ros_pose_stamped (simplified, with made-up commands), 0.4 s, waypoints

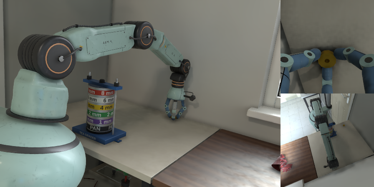R 642 -150 765, 1 0 -100, -74 67 -1, 25, tips 0 -20 146, 18 10 146, -18 10 146. Base. Camera -576 -576 1168, 87 44 -23, 47 -88 10
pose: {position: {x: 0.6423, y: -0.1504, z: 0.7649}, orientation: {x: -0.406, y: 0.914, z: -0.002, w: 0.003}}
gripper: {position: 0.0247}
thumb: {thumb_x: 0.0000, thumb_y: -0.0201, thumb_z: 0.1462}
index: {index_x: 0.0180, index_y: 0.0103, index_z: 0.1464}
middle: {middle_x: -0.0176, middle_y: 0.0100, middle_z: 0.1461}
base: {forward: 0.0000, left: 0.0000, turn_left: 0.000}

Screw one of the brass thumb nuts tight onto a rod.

pose: {position: {x: 0.6423, y: -0.1504, z: 0.7730}, orientation: {x: -0.406, y: 0.914, z: -0.002, w: 0.003}}
gripper: {position: 0.0086}
thumb: {thumb_x: 0.0000, thumb_y: -0.0111, thumb_z: 0.1422}
index: {index_x: 0.0070, index_y: 0.0043, index_z: 0.1404}
middle: {middle_x: -0.0086, middle_y: 0.0050, middle_z: 0.1411}
base: {forward: -0.0001, left: 0.0000, turn_left: 0.000}
